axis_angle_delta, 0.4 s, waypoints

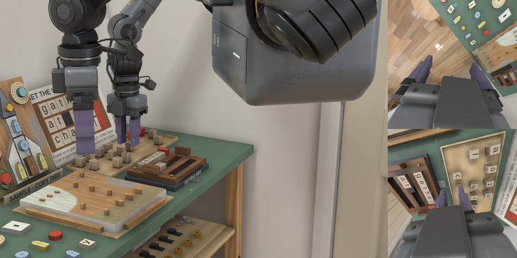R 206 -580 76, 0 0 -100, 78 -63 0, 30. L 317 -46 268, 0 0 -100, 0 -100 0, 94. Base. Camera 319 927 587, -18 -94 -31, -98 19 0

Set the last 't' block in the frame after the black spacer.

right position: 7.6 -6.7 -0.6; rotation: -0.94 0.05 -0.33 0.2
left position: 0.0 0.0 0.0
base: 0.0 0.0 0.0
